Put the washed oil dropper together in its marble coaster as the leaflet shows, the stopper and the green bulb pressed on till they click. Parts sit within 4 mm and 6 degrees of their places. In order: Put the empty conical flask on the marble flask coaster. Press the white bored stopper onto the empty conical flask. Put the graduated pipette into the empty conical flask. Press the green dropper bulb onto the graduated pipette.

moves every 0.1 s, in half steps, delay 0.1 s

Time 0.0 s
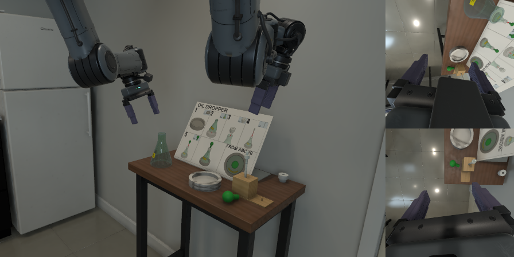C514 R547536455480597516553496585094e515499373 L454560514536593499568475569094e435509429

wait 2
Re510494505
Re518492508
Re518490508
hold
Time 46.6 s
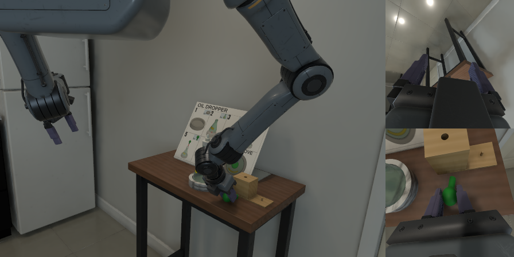C514 R533617475543577548574501433030e563507420 L373585526532593517525475594094e399534443

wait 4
R500500500500500500506
hold
hold
R500478500500502502500
R498454500501508508500
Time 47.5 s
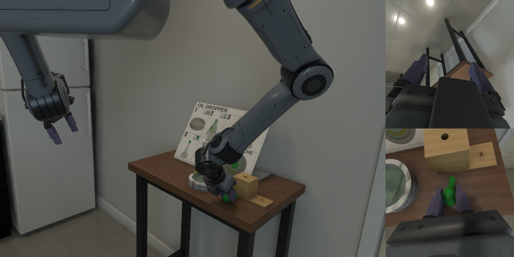C514 R533617475543577548574501433028e563507420 L373585526532593517525475594094e399534443

R495436503505520521500
R493426505509530532500
R493426509512534536500
R492432515512536538500
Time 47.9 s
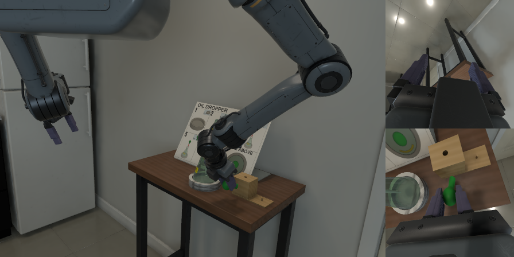C514 R532604476537581545563513424028e571504411 L373585526532593517525475594094e399534443

R489440518510536538500
R489444518510536538500
R486446522512538540500e500508472
R486448524512538540500
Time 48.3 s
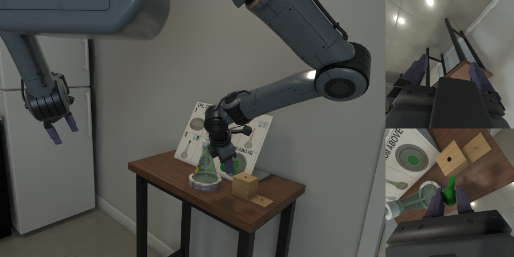C514 R530590479525587544533535412028e573505398 L373585526532593517525475594094e399534443

R483450528512538538500
R481454529510536538500
R481454531510536540500
R481454533512538540500
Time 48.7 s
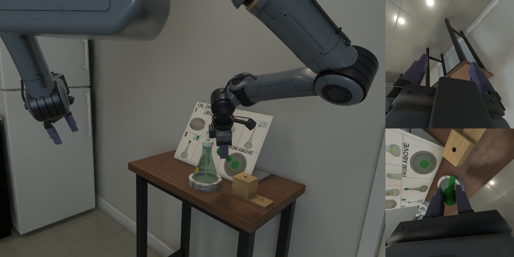C514 R526578486509588547490548413028e572507395 L372585526532593517525475594094e399534443

R478454537512538540500
R475454541512536540500
R475452543512536540500
R474450547510536538500
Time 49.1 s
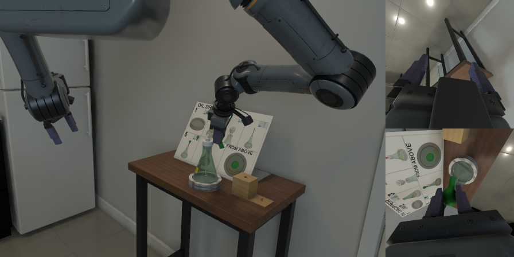C514 R522569493498585552457547423028e571509395 L373585526532593517525475594094e399534443

R473448552510534536500
R473450556510532536500
R479478541508522526500
R488508524504512513500
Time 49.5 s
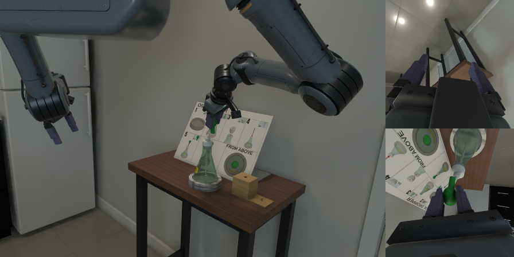C514 R516558504489579560427535442028e566513398 L373585526532593517525475594094e399534443

R494514509
hold
R502500500500500500490
R502500500500500500490
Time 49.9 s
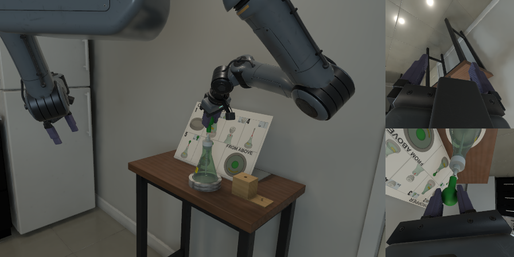C514 R514559507488577562422531446033e564515399 L373585526532593517525475594094e399534443

R500500500500500500490
R500500500500500500490
hold
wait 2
R498504500
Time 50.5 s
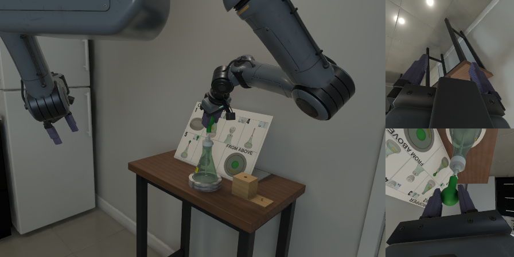C514 R514559507488577562422531446036e564515399 L373585526532593517525475594094e399534443

R498508500
R498510500
R500512500
R500514500
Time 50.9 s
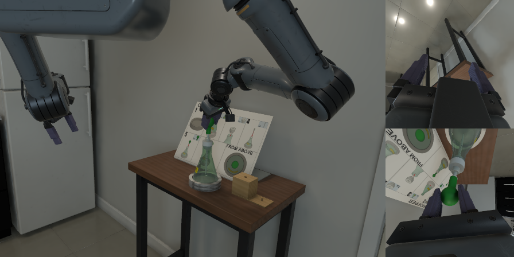C514 R514561507488577562422531446037e564515399 L373585526532593517525475594094e399534443

R500512500
hold
R500502500
hold
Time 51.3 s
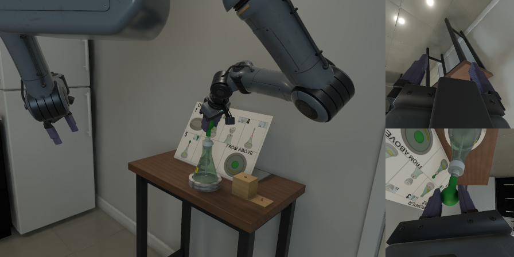C514 R514563507488577562422531446037e564516398 L373585526532593517525475594094e399534443

hold
R500506500
R500512498
R501516496
R501518494498502500500
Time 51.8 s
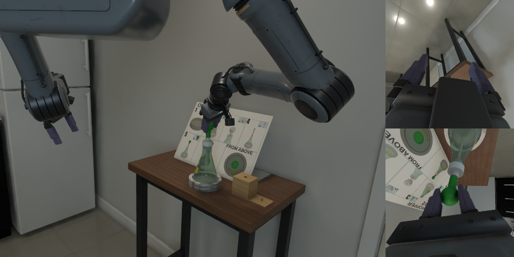C514 R514564507488577562422531446037e564516397 L373585526532593517525475594094e399534443

R502522490
R502526490494500497500
R502526490
R502524490
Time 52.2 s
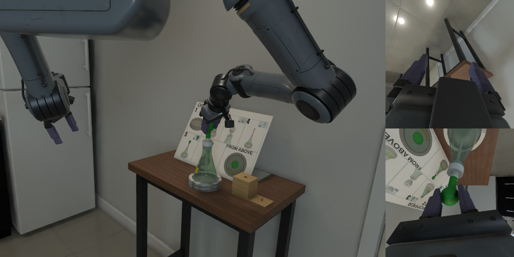C514 R514565507488577563421531447037e564516396 L373585526532593517525475594094e399534443

R501516492496500497500
R500508498
R500500500498500498500
R500494502
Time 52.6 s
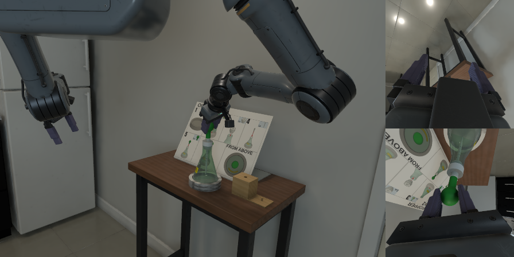C514 R514565507488577563421531447037e564516397 L373585526532593517525475594094e399534443

hold
hold
hold
R500498500
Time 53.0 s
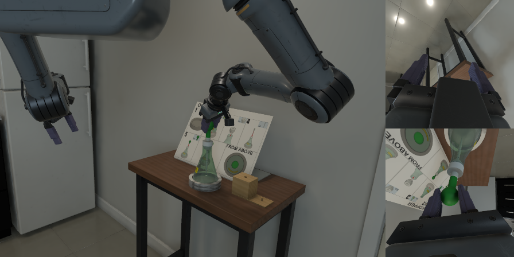C514 R514564507489577563421532447037e563516397 L373585526532593517525475594094e398534443

R500500500
R502508498
R503518494498500500500
R501522492496500499500
R502526488
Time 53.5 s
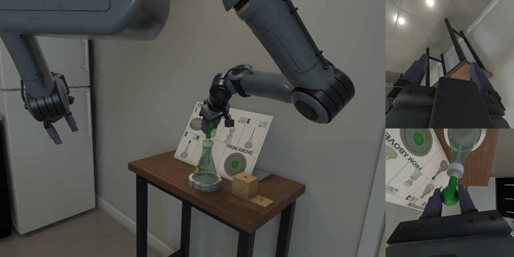C514 R514565507489577563421531447037e563516397 L373585526532593517525475594094e399534443

R502530486494500497500
R502532486
hold
hold
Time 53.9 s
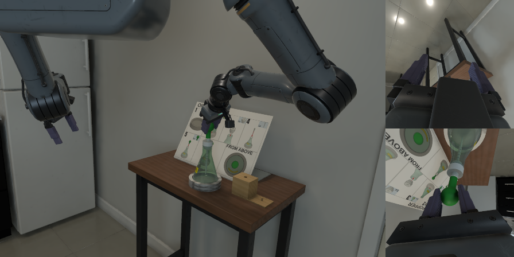C514 R514565507488576563421532447037e564516396 L373585526532593517525474594094e399534443

R499520492494500497500
R498510498 L499500496
R498502500496500499500
R500494502500500500500
R500492502
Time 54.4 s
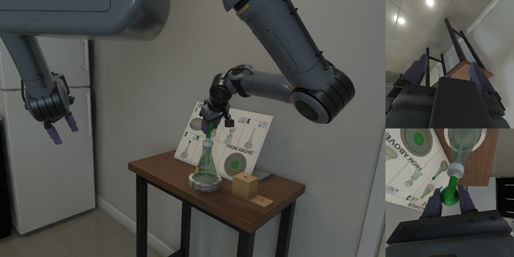C514 R514565507489577563421531447037e563516397 L373585526532593517525475594094e399534443

hold
hold
hold
R500504500
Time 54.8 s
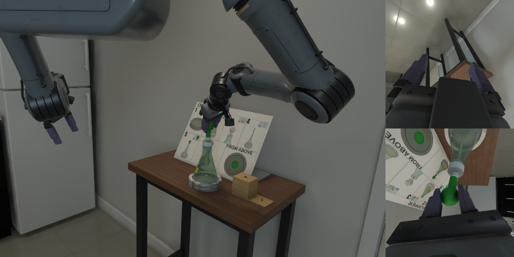C514 R514564507489577563421532447037e563516397 L373585526532593517525475594094e398534443

R500506500500500500525
hold
R500502500
hold
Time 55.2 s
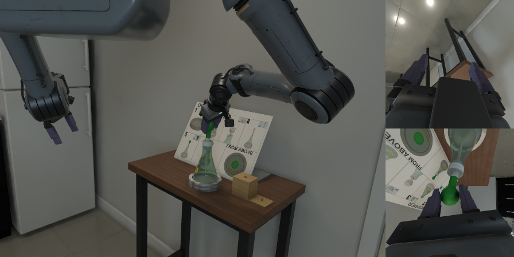C514 R514565507489577563421532447048e563516397 L373585526532593517525475594094e398534443

hold
hold
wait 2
R497482495500500500508e507492505
R492464487500500500518e509488506
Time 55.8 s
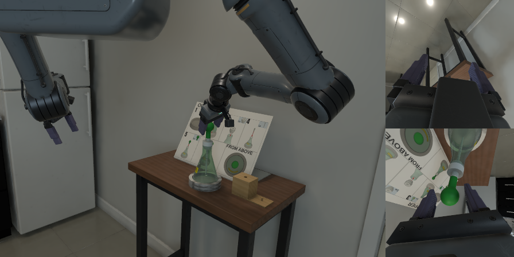C514 R514564507489577563421532447062e563516397 L373585526532593517525475594094e399534443

R493456467498500498500
R497456445496502497500
R504460426497504495500
R509466418497504493500
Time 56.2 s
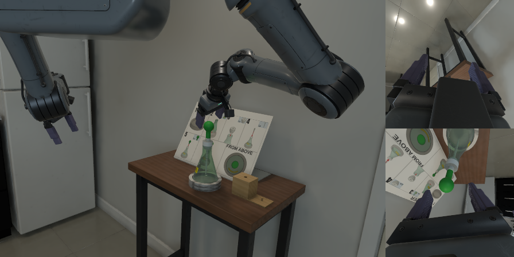C514 R513554498491578562421532448080e567513395 L373585526532593517525475594094e399534443

R509474418497504493500
R508476424497504495500
R505482440496502497500
R505488458
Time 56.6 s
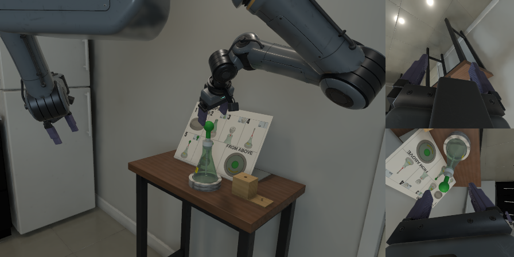C514 R515548481496579561421535449080e573507387 L373585526532593517525475594094e399534443

R503496478498500498500
R501500494
hold
hold
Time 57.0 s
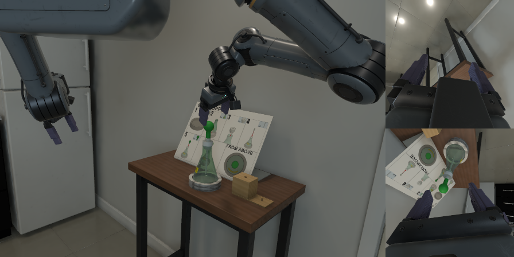C514 R515547477497580560421535449080e575504385 L373585526532593517525475594094e399534443

hold
hold
hold
hold
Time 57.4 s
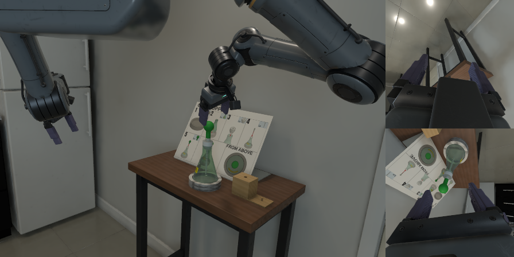C514 R515547477497580560421535449080e575504385 L373585526532593517525475594094e399534443

hold
hold
hold
hold
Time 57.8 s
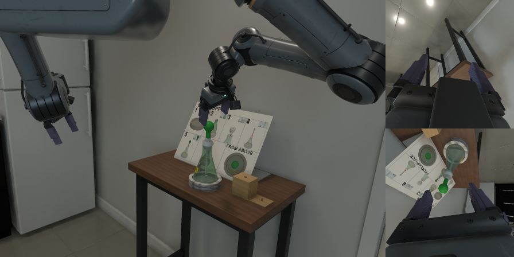C514 R515547477497580560421535449080e575504385 L373585526532593517525475594094e399534443

done
